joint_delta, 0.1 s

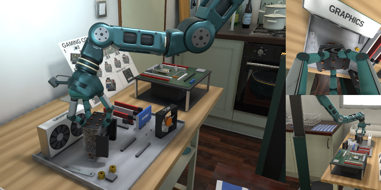R joints -11 31 68 21 -70 138, 581 123 122, -2 -9 -100, -64 -77 8, 41, tips 0 -21 147, 20 11 148, -37 22 153. Torso joints 794. Base. Camera 431 759 488, 0 -91 -41, -100 0 0

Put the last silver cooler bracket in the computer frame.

R501504493501504498485t500516492i473484481m545474475 B500500500
